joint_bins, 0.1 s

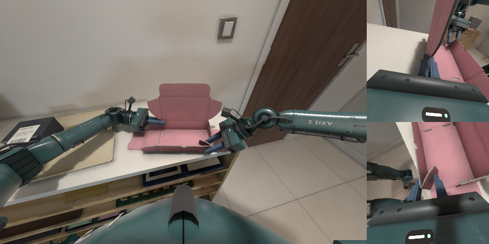R joints 92 57 -110 116 -64 37 -50, 399 -94 37, 2 70 -71, 100 -2 1, 30. L joints 56 40 -68 71 -29 63 -96, 524 92 46, -2 -99 -16, -100 1 2, 2. Torso joints 349. Base. Head 0 43. Camera 111 0 432, 73 0 -68, 0 -100 0

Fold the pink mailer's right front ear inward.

128 138 132 127 134 137 119 107 128 128 128 128 128 128 128 0 128 128 128 128 128 128
